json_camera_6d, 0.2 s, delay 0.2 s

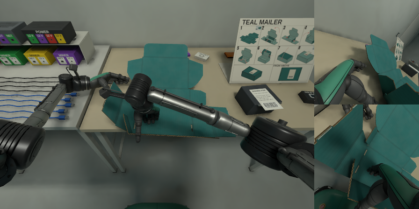R -53 92 524, -6 90 44, 17 -43 89, 96, tips 15 -12 123, 21 106 124, 4 103 126, -13 107 122, -28 104 102. L -167 -82 657, 87 47 13, -31 75 -59, 96, tips 15 12 123, 21 -105 124, 3 -107 125, -13 -106 122, -28 -104 103. Base. Head 0 42. Camera 1280, 0 -65 -76
{"right": {"position": [-0.053, 0.092, 0.524], "rotation": [-0.984, -0.125, 0.130, 0.171, -0.426, 0.888], "gripper": 0.096, "thumb": [0.015, -0.012, 0.123], "index": [0.021, 0.106, 0.124], "middle": [0.004, 0.103, 0.126], "ring": [-0.013, 0.107, 0.122], "little": [-0.028, 0.104, 0.102]}, "left": {"position": [-0.167, -0.082, 0.657], "rotation": [0.374, -0.472, -0.798, -0.310, 0.748, -0.587], "gripper": 0.096, "thumb": [0.015, 0.012, 0.123], "index": [0.021, -0.105, 0.124], "middle": [0.003, -0.107, 0.125], "ring": [-0.013, -0.106, 0.122], "little": [-0.028, -0.104, 0.103]}, "base": [0.000, 0.000, 0.000], "head": [0.000, 0.734]}

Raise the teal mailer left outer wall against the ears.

{"right": {"position": [-0.053, 0.099, 0.531], "rotation": [-0.984, -0.122, 0.127, 0.166, -0.399, 0.902], "gripper": 0.096, "thumb": [0.016, -0.007, 0.125], "index": [0.021, 0.106, 0.124], "middle": [0.006, 0.119, 0.124], "ring": [-0.013, 0.107, 0.122], "little": [-0.028, 0.104, 0.102]}, "left": {"position": [-0.129, -0.075, 0.653], "rotation": [0.380, -0.345, -0.858, -0.342, 0.810, -0.477], "gripper": 0.096, "thumb": [0.015, 0.013, 0.123], "index": [0.021, -0.105, 0.124], "middle": [0.004, -0.107, 0.125], "ring": [-0.012, -0.106, 0.122], "little": [-0.028, -0.105, 0.102]}, "base": [0.000, 0.000, 0.000], "head": [0.002, 0.734]}
